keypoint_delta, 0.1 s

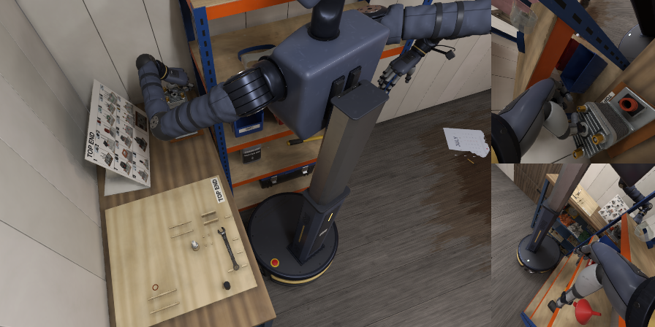R 576 893 954, 0 100 0, -88 0 -47, 96, tips 15 -12 123, 21 106 124, 4 106 125, -13 107 122, -28 104 102. L -310 934 997, -11 96 27, -98 -5 -21, 15, tips 17 -26 106, 17 -68 108, 6 -43 74, -10 -40 66, -21 -39 59. Base. Camera 1135, -3 83 55, 100 4 0

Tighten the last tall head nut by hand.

R500500500t500500500i500500500m500500500r500500500 L507503485483487524490488532t500500500i500500500m500500500r500500500l500500499 B500500500
